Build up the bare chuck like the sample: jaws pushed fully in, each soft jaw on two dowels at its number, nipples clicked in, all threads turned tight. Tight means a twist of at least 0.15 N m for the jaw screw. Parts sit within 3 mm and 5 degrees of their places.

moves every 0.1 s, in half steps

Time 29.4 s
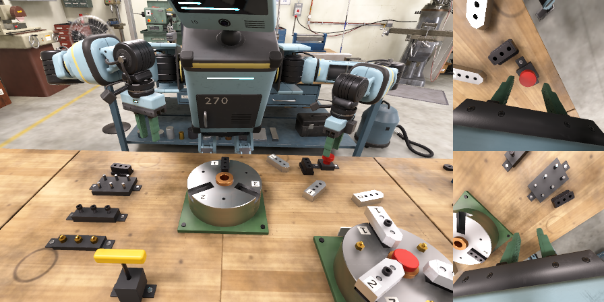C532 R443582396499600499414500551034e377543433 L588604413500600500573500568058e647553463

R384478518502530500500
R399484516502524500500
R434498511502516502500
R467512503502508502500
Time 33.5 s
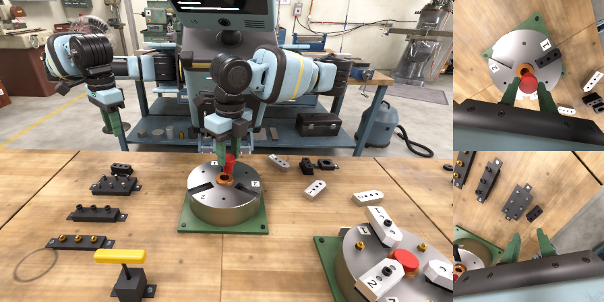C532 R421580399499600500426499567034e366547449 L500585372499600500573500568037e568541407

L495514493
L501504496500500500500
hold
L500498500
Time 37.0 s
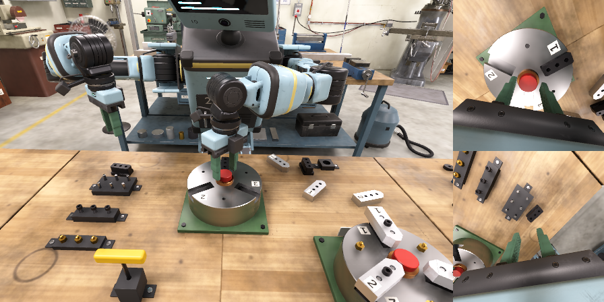C532 R421580399499600500426499567034e366547449 L499594371499600500573501568048e568546406

L536470517500512500497e542480504
R500500500 L562480531500520500500e574482508
L585504544500526500500
L596520552502530500500
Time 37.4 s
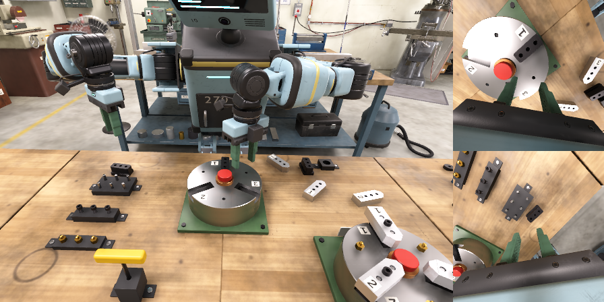C532 R421580399499600500426499567034e366546450 L514592379499600499583501555045e583543408

L599528554502532500500
L601526555502534500500
L601526555502534498500
L601526555502532498500
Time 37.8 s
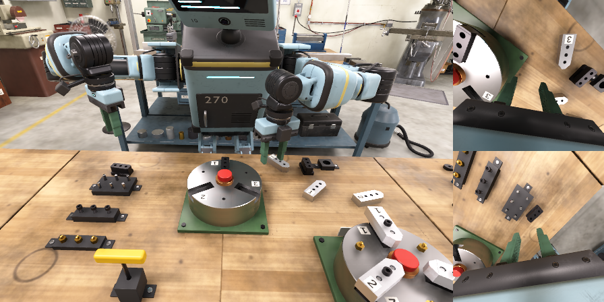C532 R421580399499600500426499567034e366546450 L536598391499600500595501532045e606548416

L602524553500532500500
L602524553500532500500
L601526555502532498500e586510577
L594526551502530498500
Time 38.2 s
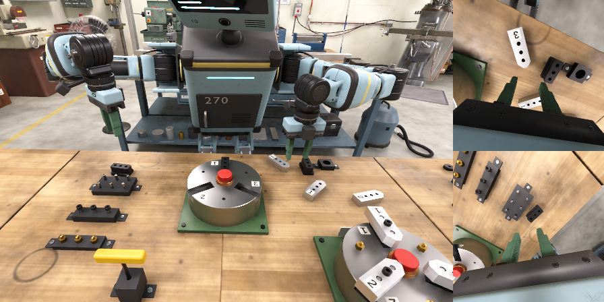C532 R421581399499600500426499567034e366547450 L558603403499600500600501509045e628551431

L582522546502526498500
L560522533502520498500
L532526517500510500500
L511520506500504500500
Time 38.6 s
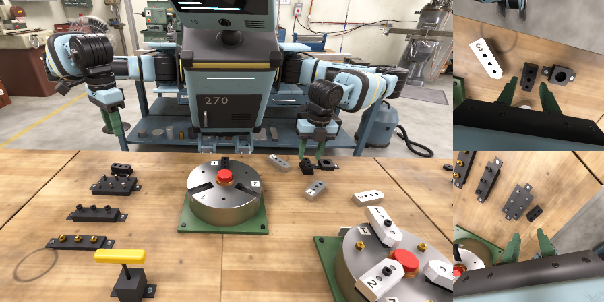C532 R421580399499600500426499567034e366547450 L569608409499600500600501497045e638554445

hold
L500502500
hold
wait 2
L500510500
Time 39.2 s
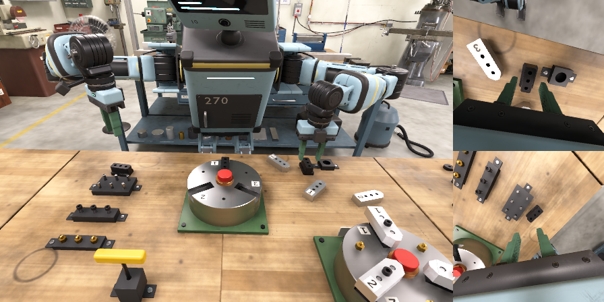C532 R421580399499600500426499567034e366547449 L569609409499600500600501496045e638555445

L500520500
L500524498
L500520498500498500500
L500514500
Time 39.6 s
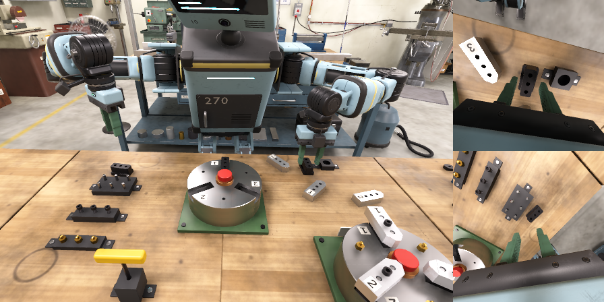C532 R421580399499600500426499567034e366547449 L569613409499600501600501497045e638557445

hold
hold
L500498500500500500460
L500498500500500500460
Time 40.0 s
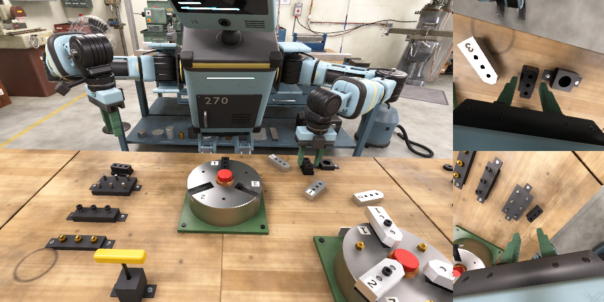C532 R421580399499600500426499567034e366547449 L569614409499600501600501497038e638557445

L500500500500500500460
L500500500500500500469
hold
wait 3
L500488500
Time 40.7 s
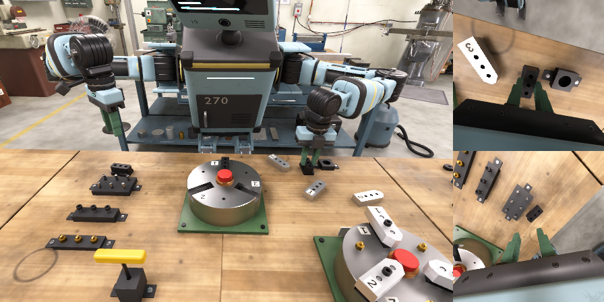C532 R421580399499600500426499567034e366547449 L569614409499600501600501497024e638557445

L498472500
L496442497
L493422491500496500500e491464489
L469434459500478500500e470464457
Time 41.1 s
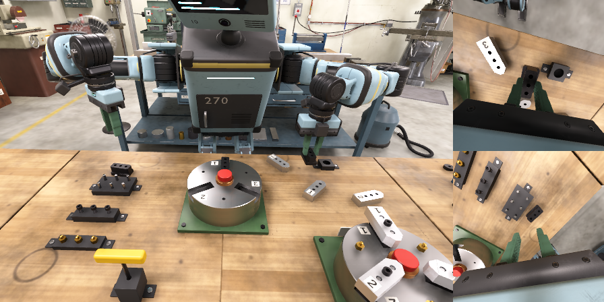C532 R421580399499600500426499567034e366547449 L568601407499600501600501501024e637553444

Re500494502 L446460426500460500500e443474427
L432476408500452498500
L431480403498450500500
L430484405498450500500
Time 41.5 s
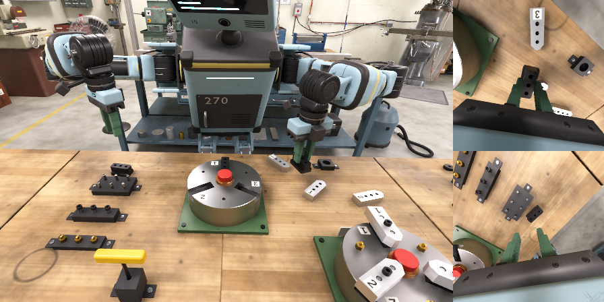C532 R421580399499600500426499567034e366546450 L555596389499600501595500532024e622548427

L430484407498450500500
L430484405498450500500
L430484405498448500500
L430484405498448502500
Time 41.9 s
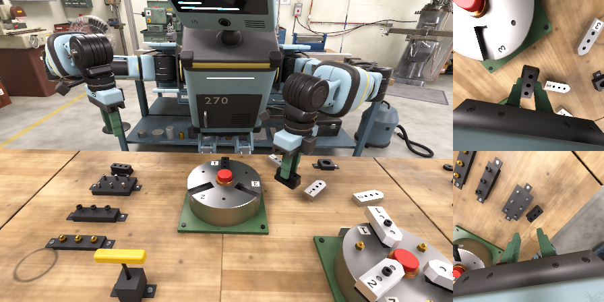C532 R421580399499600500426499567034e366546450 L538593366499600501572500569024e602546414

L434486410498452502500
L449506430498464500500
L468528455496476499500
L487536478498488500500
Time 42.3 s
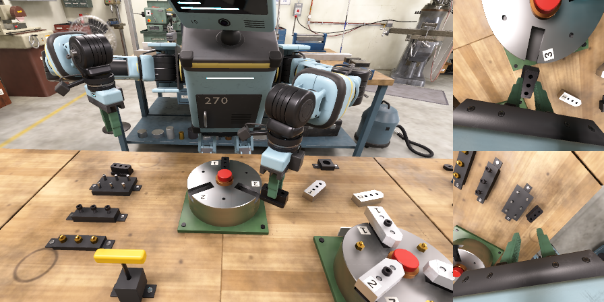C532 R421580399499600500426499567034e366546450 L528596353499600500554500584024e583547408

L499530494
L502516498
hold
hold
hold
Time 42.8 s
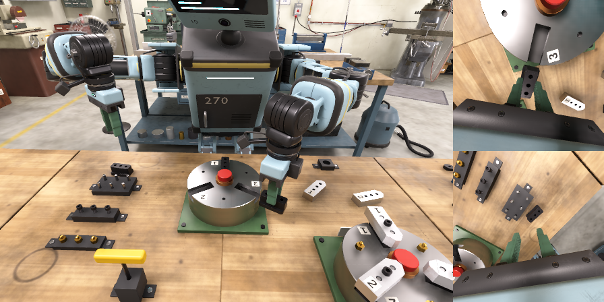C532 R421580399499600500426499567034e366546450 L528599352499600500553500585024e582549407

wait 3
L498498502
L493498505
L491498507e498494500
L491498507e498494500
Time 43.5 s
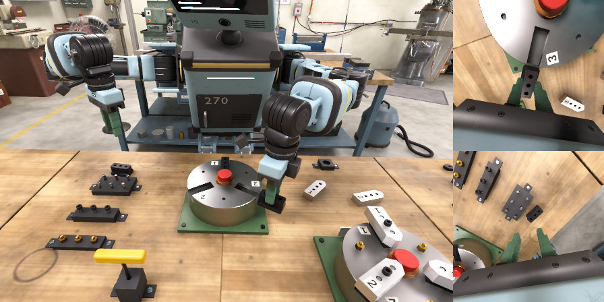C532 R421580399499600500426499567034e366546450 L527599353499600500553500585024e582549407

L491498505e500496502
L491496505
L494496503
hold
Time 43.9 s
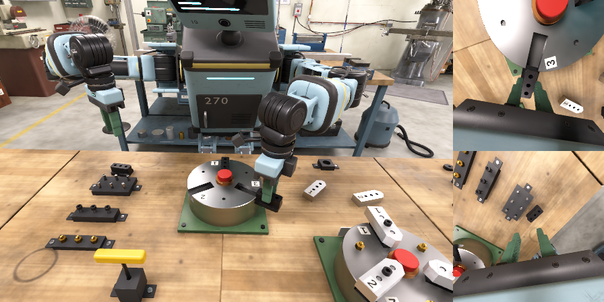C532 R421580399499600500426499567034e366546450 L525599354499600500554500584024e582548407

hold
hold
L491498507
L480498513
L469498520
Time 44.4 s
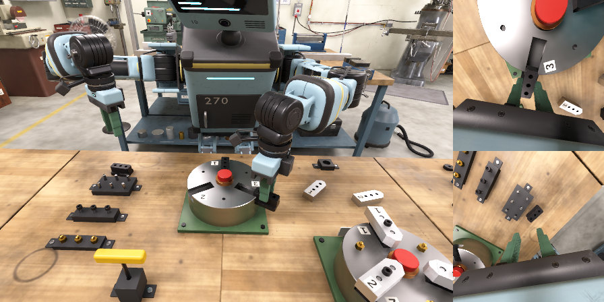C532 R421580399499600500426499567034e366546450 L524599355499600500553500585024e581548407

L462498523
L462498523
L467496522
L471496518
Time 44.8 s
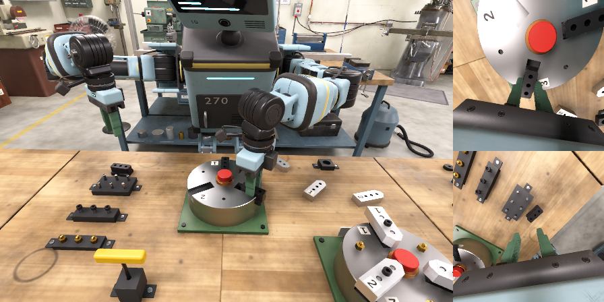C532 R421580399499600500426499567034e366546450 L515599360499600500553500585024e577548407

L480498515
L489498509
hold
hold
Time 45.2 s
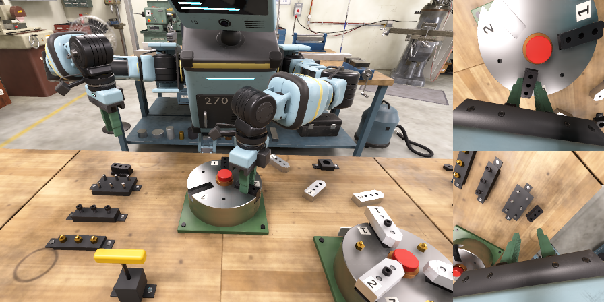C532 R421580399499600500426499567034e366546450 L513599362499600500553500585024e576548406

hold
R498506502500510500512 L498500502500500502510
R495516503500526500500 L498498502
R491532507500550500500 L500486502
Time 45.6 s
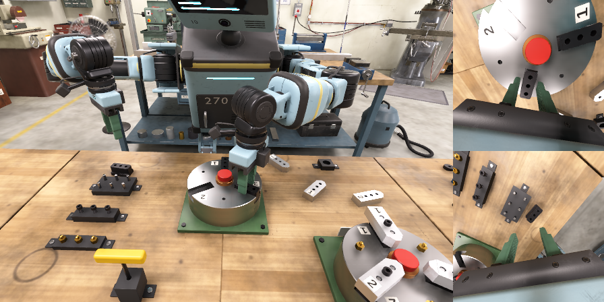C532 R420583400499600500436499577046e366547450 L512599362498600500554501584034e576548406

R489546509500570500500 L508472503
R486560512500588500500 L534466517
R484570512500596500500 L566468533
R488578511500582500500 L590472547
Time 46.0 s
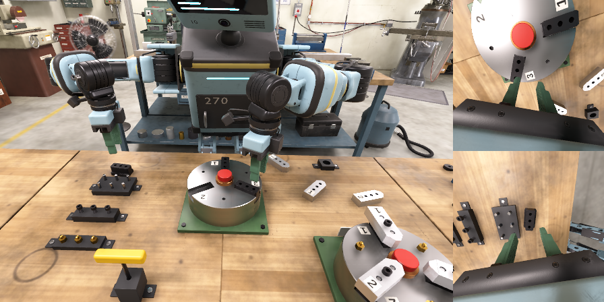C532 R417597402500600500497499600046e363551456 L522592367498600500553501584034e585545408

R491580507500562502500 L603476555
R493564505500536502500e497508510 L609478558e611488544
R498538502500512500500 L609478560e607488555
R500516500 L611476560
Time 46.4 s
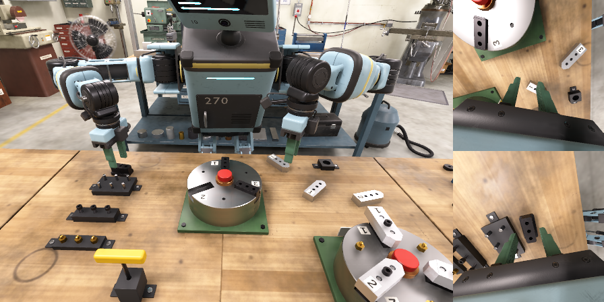C532 R416609403499600501519499598046e362554458 L546586380498600499553502584034e610542418

L611478558
L611478558
L609478560
L609478560502500498500e576502589
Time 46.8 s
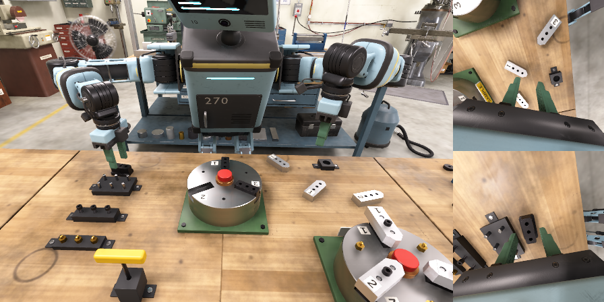C532 R416609403499600501519500598046e362554458 L570581393498600499553502585034e630543435

L607478557e570502595
R500500500 L601480555
L586484546
L556502530
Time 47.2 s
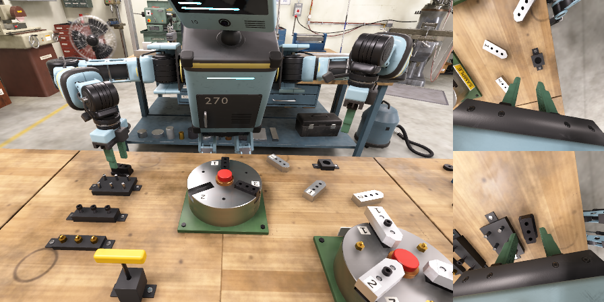C532 R416609403499600501519500598046e362554458 L590578404498600499553501585034e643545455

L528514516
L509512505
L502504500
hold
hold
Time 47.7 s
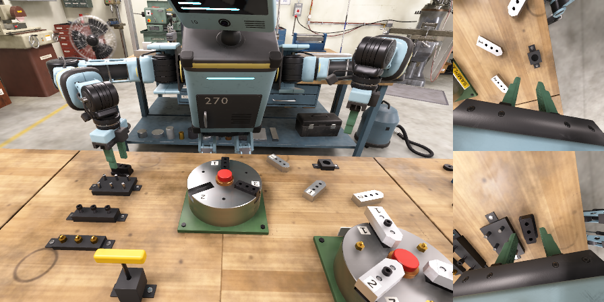C532 R416609403499600501519500598046e362554458 L592580405499600500554501584034e644546458

R500510500
R500520500
R500522500500502500500
R502520500
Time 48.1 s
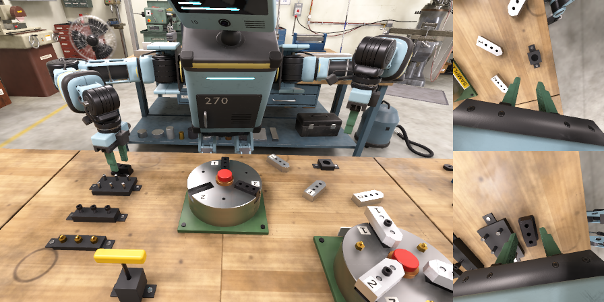C532 R416613403499600501519500598046e362555458 L592580405499600500553501585034e644546458

R502512500
R500504500
hold
R500500502500500500460
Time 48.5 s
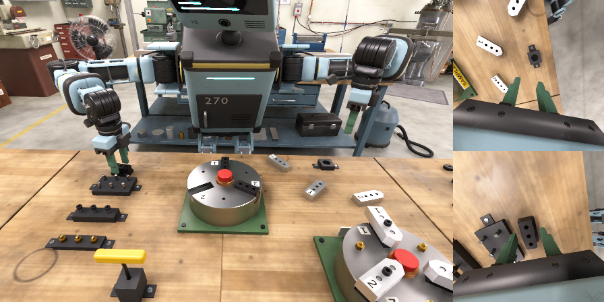C532 R416614403499600501520500598046e363555458 L592580405499600500553501585034e644546458

R500500502500500500460
R500500500500500500460
R500500500500500500473
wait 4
R500488500
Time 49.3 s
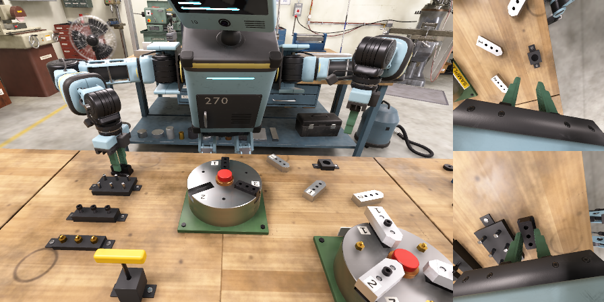C532 R416614403499600501520500598024e362555458 L592580405499600500553501585034e644546458

R500470500
R502442498
R507424493500508500500
R533434468500542500500
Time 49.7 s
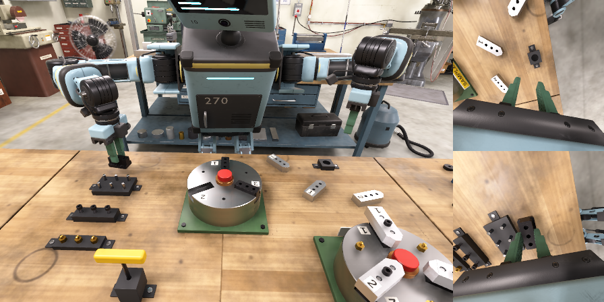C532 R417603402499600501522500598024e363553457 L592580405499600500553501585034e644546458

R560458444500578500500e536478418
R574476432500596500500e547476408
R576484430498602500500e555480411
R576486432498602500500e563484414
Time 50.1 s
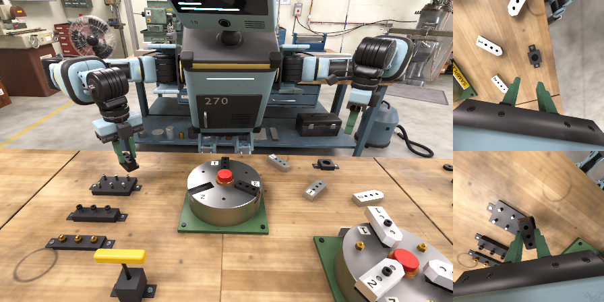C532 R431597389499600501578500562024e373549438 L592580405499600500553500585034e644547458

R576484432500602500500e566484420
R576484430500602498500e569482427
R576486430498602500500e574482434
R576484432498600500500e579486438
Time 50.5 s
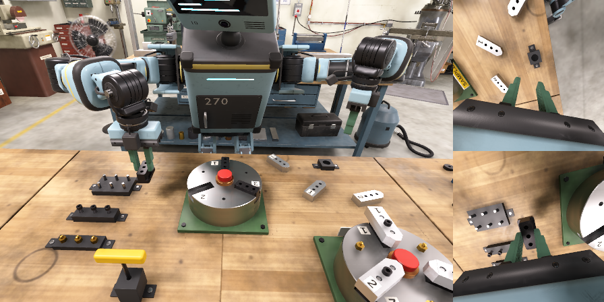C532 R448594373499600501599501489024e389545421 L592580405499600500553500585034e644547458

R576484432498600500500e580484445
R574486432500600500500e588486450
R570490433500596500500e587490456
R553510451498572500500e565500471
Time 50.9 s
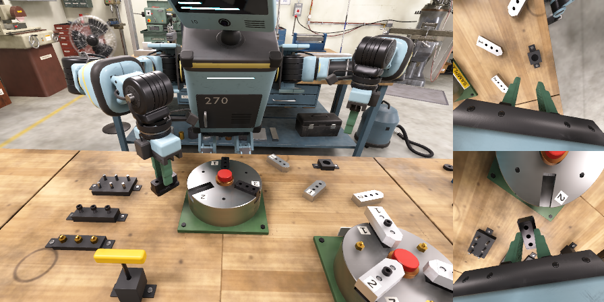C532 R465592358499600501565501424024e408542410 L592580405499600500553501585034e644546458

R532534470498544500500
R512536486498522500500
R501530496
R500514500
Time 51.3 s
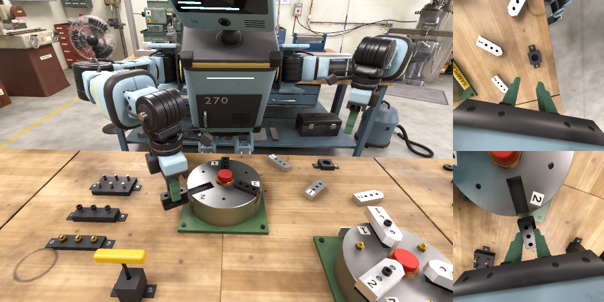C532 R469599354499600500548500412024e413545407 L592580405499600500553501584034e644546458

hold
hold
hold
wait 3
R502498502500500498500
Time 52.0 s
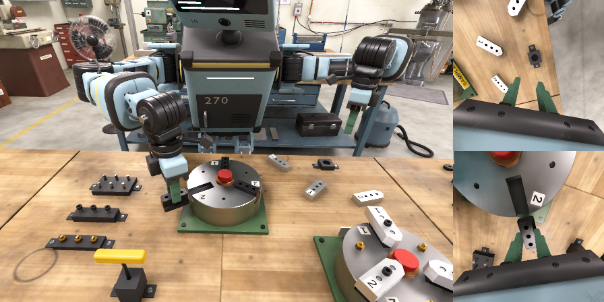C532 R469600354499600500548500412024e413546407 L592580405499600500553501585034e644546458

R505498505
R507498505
R509496505
R511496506
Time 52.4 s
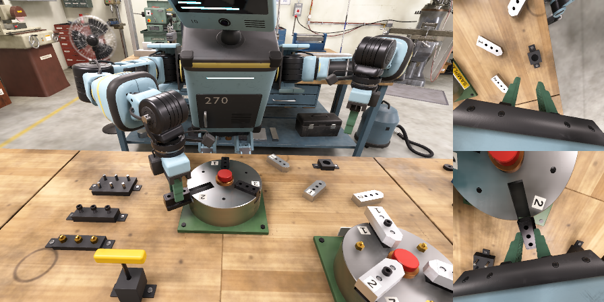C532 R471600355500600500548500412024e413546407 L592580405499600500553501585034e644546458

R509498505
R506498503
hold
hold
hold
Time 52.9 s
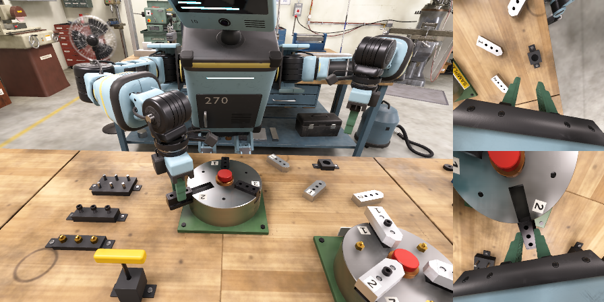C532 R472600356500600500548500412024e414546407 L592580405499600500553501585034e644546458

R509498505
R521498511
R532498519
R537498521
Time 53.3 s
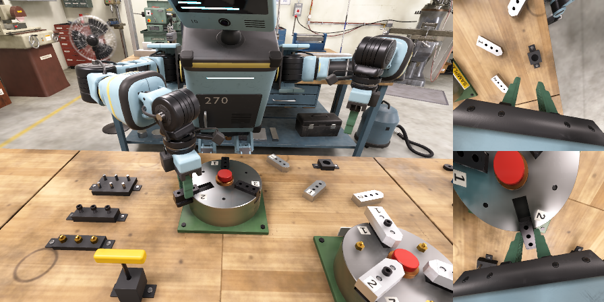C532 R477600359500600500548500412024e415546406 L592580405499600500553501585034e644546458

R539498522
R536498519e519492495
R530498516
R522498513
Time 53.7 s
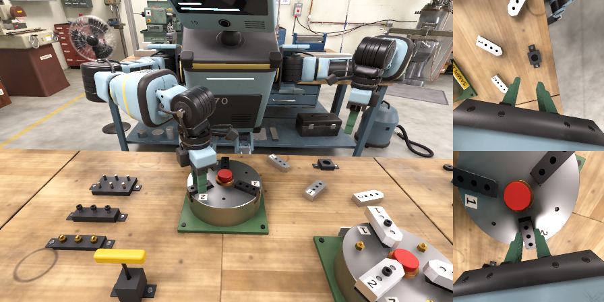C532 R484600363500600500548500412024e419545405 L592580405499600500553501585034e644547458

R511498506
hold
hold
hold
R502500502500500498510
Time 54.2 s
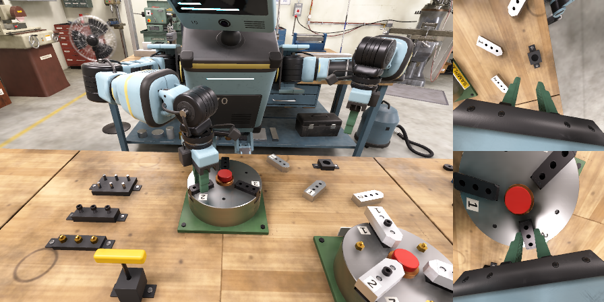C532 R485600363500600500548500412024e420545405 L592580405499600500553501585034e644547458

hold
R502500500
hold
R500494500
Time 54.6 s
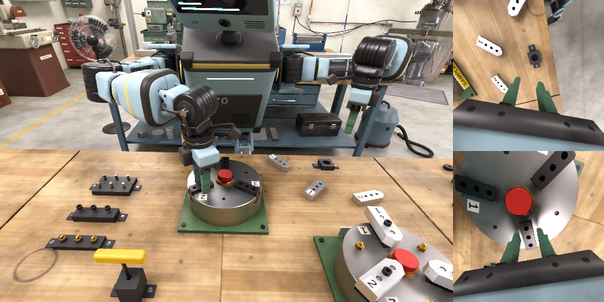C532 R485600363500600500548500412034e420545405 L592580405499600500553501585034e644547458

R500484500
R485476506500494500490
R461476517500480500500
R436486527500466500500 L500500500
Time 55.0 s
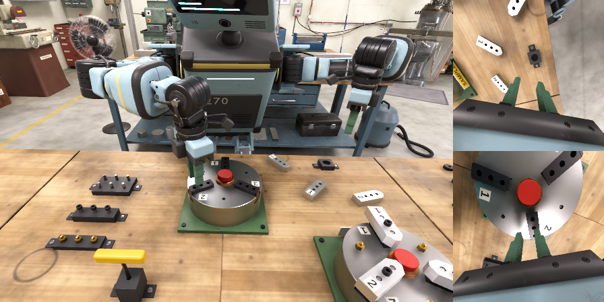C532 R480595366500600500557500418024e416543407 L592580405499600500553501585034e644547458

R414502538500456502500e414502534
R401512545500450502500e405506545
R397514544500448500500e404512553
R397514544500448500500e409510560
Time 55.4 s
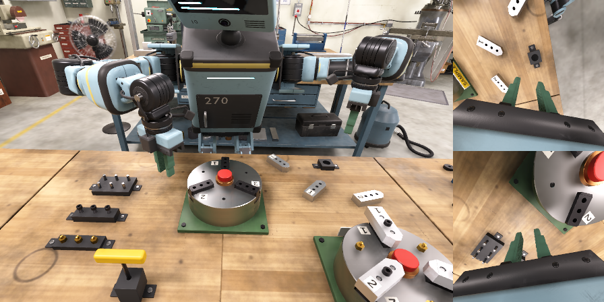C532 R458597375500600500583500445024e396545416 L592580405499600500553501585034e644546458

R399516546502448502500
R399512546502446502500
R399514546502448500500
R408520540500454500500
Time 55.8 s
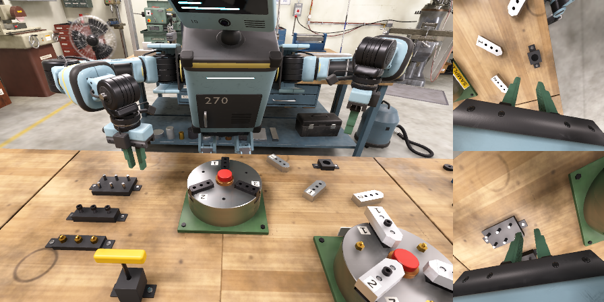C532 R436600385500600500598500481024e378548432 L592580405499600500553501585034e645546458

R425532532500462502500
R453536522502474502500
R479530509502488500500
R494520503
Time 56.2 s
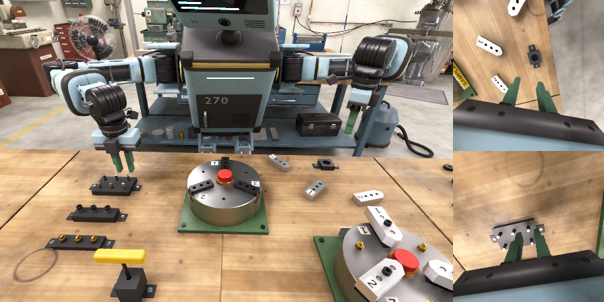C532 R427607389500600501600500498024e370552441 L592580405499600500553501585034e645546458

R500510500
hold
hold
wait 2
R500512500
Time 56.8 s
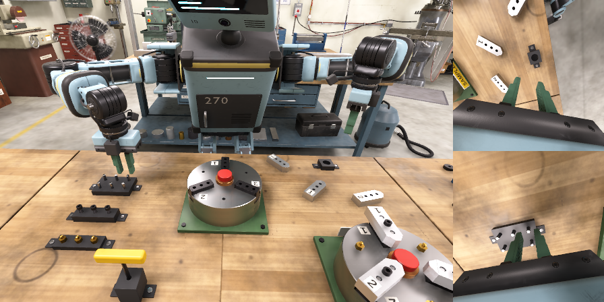C532 R427608389500600501600500497024e370553441 L592580405499600500553501585034e645546458

R500524500
R500528500e498502502
R500526500
R500516500
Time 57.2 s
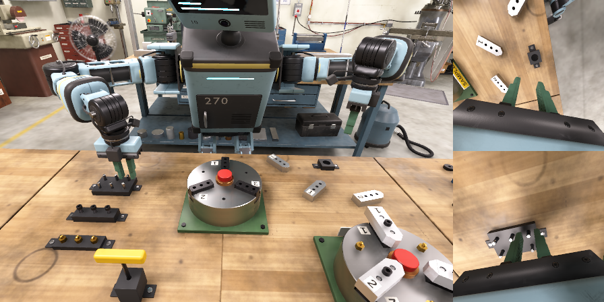C532 R427614389500600501600500497024e370554441 L592580405499600500553501585034e644547458

hold
hold
R500500500498500500476
hold
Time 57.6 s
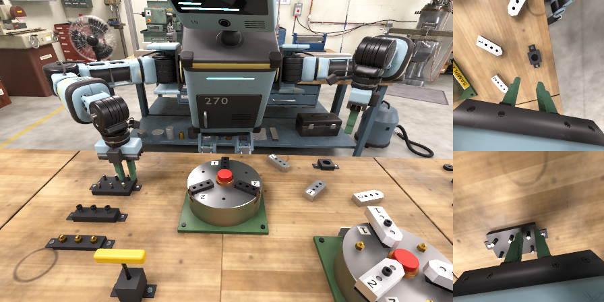C532 R427614389500600500600500497018e370554441 L592580405499600500553501585034e644547458

hold
hold
hold
hold
R500486500
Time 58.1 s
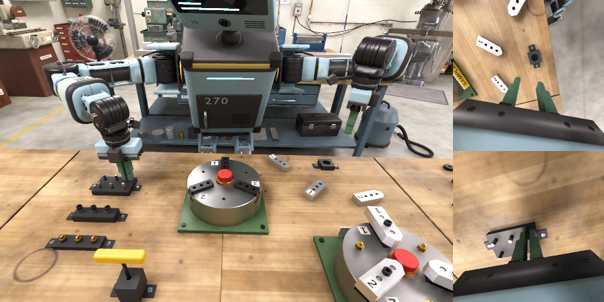C532 R427614389500600500600500497007e370554442 L592580405499600500553501585034e644547458

R500470500
R502446500
R508426497
R538422487
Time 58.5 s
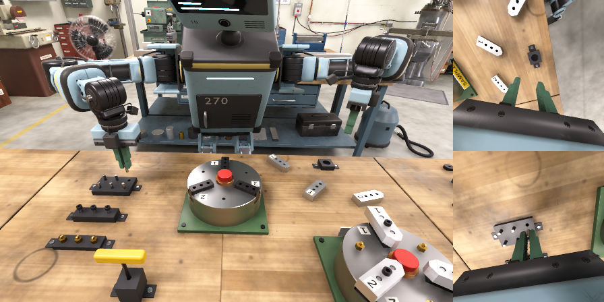C532 R429601389500600500600500497007e371551441 L592580405499600500553501584034e644547458

R572434478e545466440
R595458469e563468424
R608478465e574478421
R610486463e584486421
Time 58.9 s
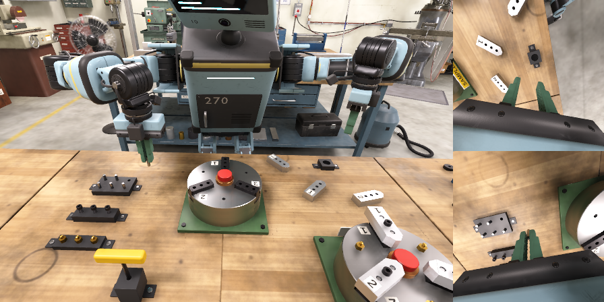C532 R450592382499600500600501497007e383545426 L592580405499600500553501585034e644546458

R610486463e591484430
R612484465e591484438
R612484465e597486445
R610486465e602488452
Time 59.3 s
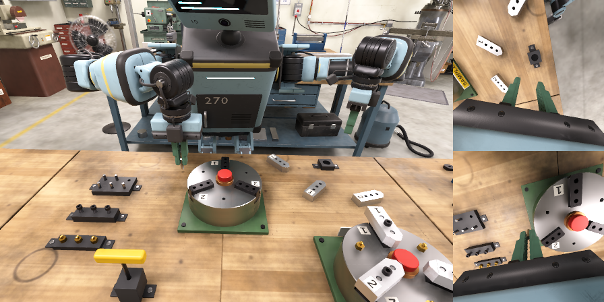C532 R475589374499600500600501497007e404541412 L592580405499600500553501585034e644546458

R610488463e609488459
R610486463e612488467
R610486463e614494476
R608484463e619492484
